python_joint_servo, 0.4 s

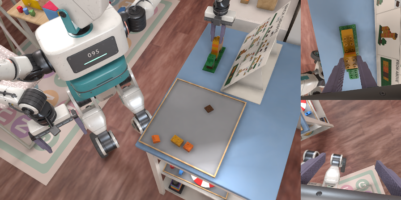R joints -25 135 41 117 129 -79 48, 369 -241 990, 0 0 -100, 0 -100 0, 128. L joints 82 119 -74 111 -83 97 -64, 210 579 901, 0 0 -100, 84 55 0, 30. Torso joints 270. Camera 932 -99 1829, -53 20 -82, 50 86 -11
right.servo_j([-0.435, 2.355, 0.713, 2.036, 2.252, -1.373, 0.841])
right.gripper.move(0.128)
left.servo_j([1.433, 2.079, -1.287, 1.935, -1.453, 1.697, -1.119])
left.gripper.move(0.030)
torso.move(0.270)

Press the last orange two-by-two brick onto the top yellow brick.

left.servo_j([1.432, 2.079, -1.285, 1.934, -1.451, 1.699, -1.118])
left.gripper.move(0.046)
